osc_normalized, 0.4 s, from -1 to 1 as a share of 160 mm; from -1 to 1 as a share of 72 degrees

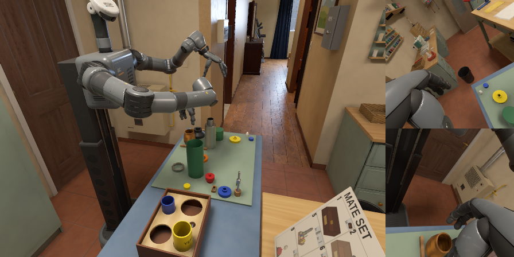R 436 -24 202, 0 0 -100, -66 75 0, 70, tips 17 3 124, 27 90 125, 6 90 125, -13 40 66. L 567 215 376, 0 0 -100, -100 0 0, 96, tips 17 13 122, 29 -106 123, 6 -107 125, -18 -107 121. Base. Camera 589 -1010 663, -12 88 -46, 99 11 -4

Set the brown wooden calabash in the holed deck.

[-0.037, 0.336, -0.298, -0.001, -0.003, 0.106, -0.46, 0.000, 0.000, 0.000, 0.000, 0.000, 0.000, 0.000, 0.000, 0.000, 0.000, 0.000, 0.000, 0.000, 0.000, 0.000, 0.000, 0.000, 0.000, -1.00, 0.000, 0.000, 0.000, 0.000, 0.000, 0.000, 0.000, 0.000, 0.000, 0.000, 0.000, 0.000, 0.000, 0.000, 0.000]
